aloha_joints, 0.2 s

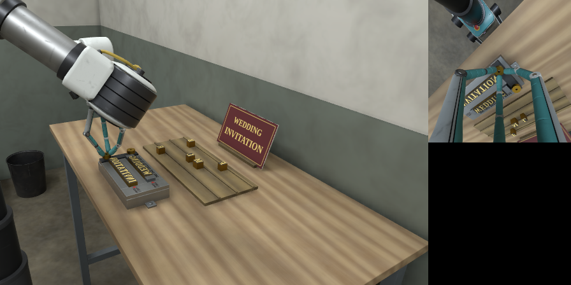R joints 50 32 -88 130 51 -96 76, 343 -24 70, 0 0 -100, 95 32 0, 16, tips 0 -15 199, 10 12 201, -11 6 199. Torso joints 533. Base. Camera 78 -1002 529, 51 76 -40, 84 -54 3
[0.872, 0.566, -1.544, 2.275, 0.888, -1.683, 1.335, 0.09, 0.000, -0.015, 0.199, 0.010, 0.012, 0.201, -0.011, 0.006, 0.199, 0.533, 0.000, 0.000, 0.000]

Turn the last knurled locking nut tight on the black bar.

[0.732, 0.544, -1.419, 2.258, 0.820, -1.769, 1.935, 0.10, 0.000, -0.014, 0.200, 0.012, 0.007, 0.200, -0.015, 0.007, 0.201, 0.533, 0.000, 0.000, 0.000]
